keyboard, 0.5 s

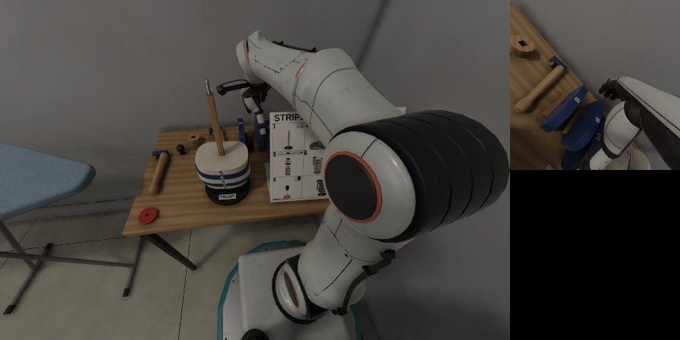R 8 410 603, 22 97 -5, -24 10 97, 136, tips 22 -32 165, 30 167 164, 6 168 165, -17 168 161, -40 164 133. Base. Camera 538, 0 76 64, 100 0 0

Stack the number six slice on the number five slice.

> d3 f54 w2 thumb 0 2 1 index 0 -2 1 middle 0 -1 1 ring 0 -1 1
